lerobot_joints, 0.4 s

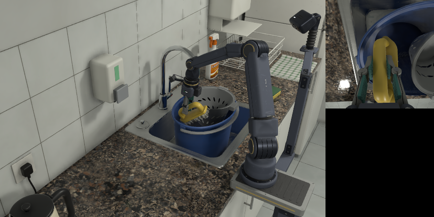R joints 52 26 36 101 -17 53 -10, 507 -177 1051, 10 -1 -99, 0 -100 1, 25. Camera -134 991 1877, 47 -71 -53, -84 -55 -1
{"j1.pos": 52.4, "j2.pos": 25.9, "j3.pos": 35.7, "j4.pos": 101.1, "j5.pos": -17.0, "j6.pos": 52.5, "j7.pos": -10.3, "grip.pos": 26}

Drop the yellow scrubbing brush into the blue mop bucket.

{"j1.pos": 50.6, "j2.pos": 29.0, "j3.pos": 33.4, "j4.pos": 104.0, "j5.pos": -19.4, "j6.pos": 46.8, "j7.pos": -8.9, "grip.pos": 1}
